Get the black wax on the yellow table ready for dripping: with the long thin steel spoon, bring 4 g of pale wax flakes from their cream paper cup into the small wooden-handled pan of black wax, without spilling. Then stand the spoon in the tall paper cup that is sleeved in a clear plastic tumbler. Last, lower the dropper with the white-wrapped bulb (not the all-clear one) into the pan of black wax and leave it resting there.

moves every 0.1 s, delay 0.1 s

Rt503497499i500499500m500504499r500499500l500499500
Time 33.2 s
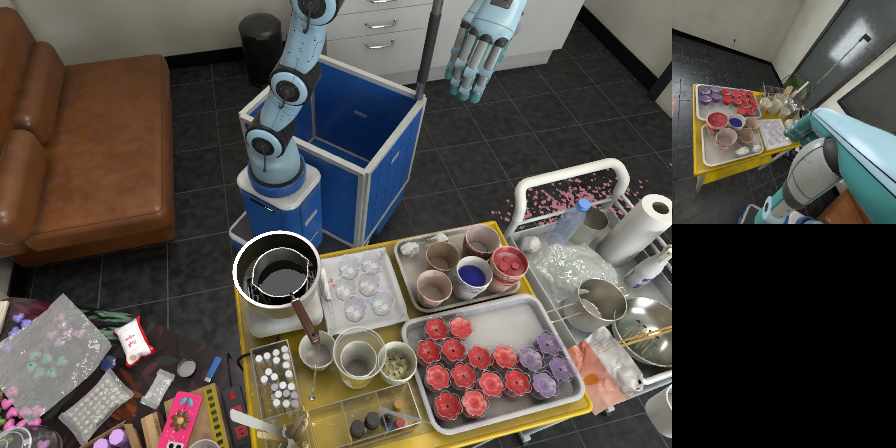C557 R577633425500600500447500415114t518487647i525624648m505625649r485625645l467623622e495622482

Rt501487495i501501499m500508499r500488502l500489505
Rt501478490i501500500r500484503l496486507
Rt500480490i500495501r500486502l496486506
Rr500491500l498489504
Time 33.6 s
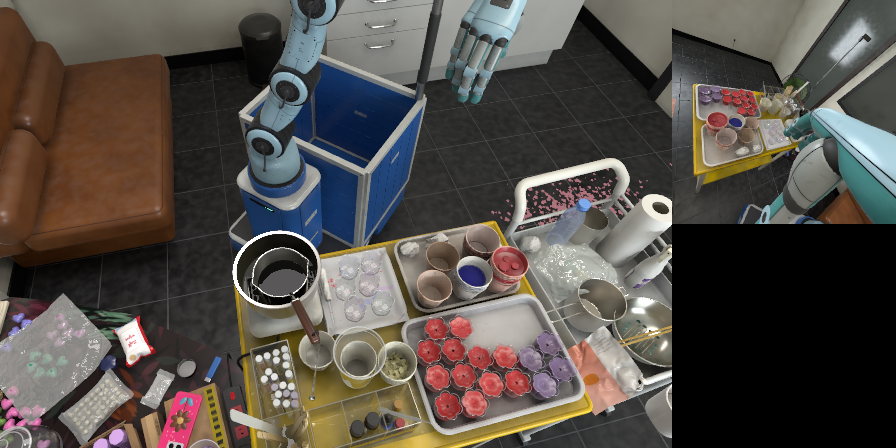C557 R577633425500600500447500415114t519471640i526624648m505632648r485612647l464611628e495622481

Ri500496501m500501500r500494499l500495501
Ri500496500r500495499l501496501
Rr500495498l501497500
Ri500496500r500496498l501496500
Ri500495500l501497500
Ri500494500r500499500l502495500
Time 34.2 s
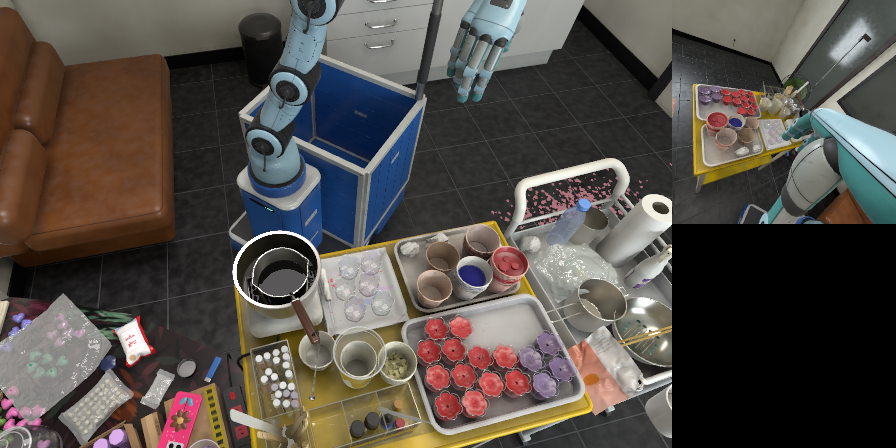C557 R577632425500600500447500415114t520463636i525614650m505633648r485600645l464600631e495622481

Ri500494500l502495500
Ri500495500l501495500
Rl501495500
Rl501496499
R497501497500498500500l501496499
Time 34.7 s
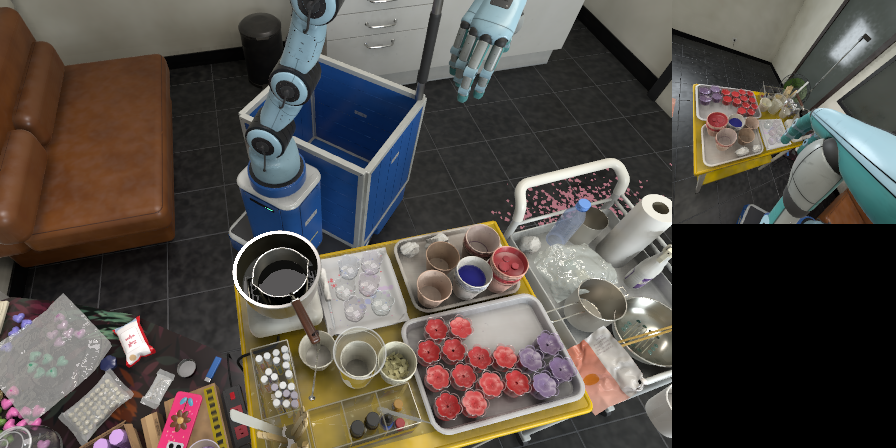C557 R577632425500600500447500415114t520463636i525606650m505633648r485600645l466592631e495622481

R486503483499492501500
R473505468497484503500
R464507457496479504500
R461509453495477504500
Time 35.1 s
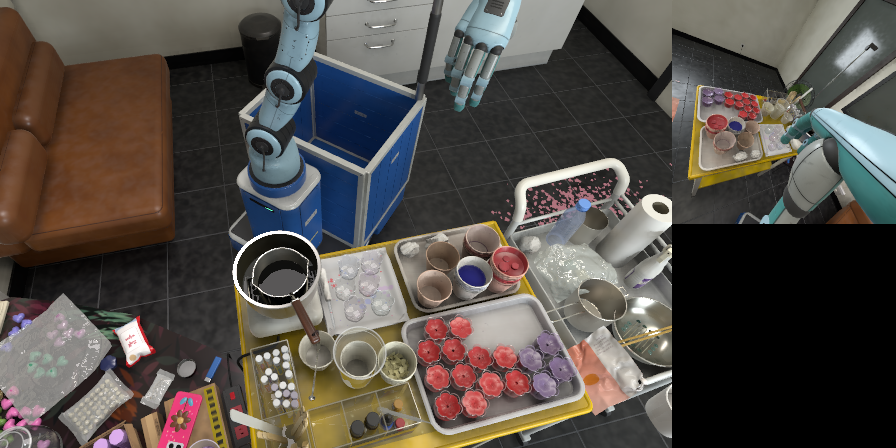C557 R572634418498600499456498410114t520463636i525606650m505633648r485600645l467589630e490620482

R459509451495476504500
R458509451495476504500
R458509451495475504500
R458509451495475504500
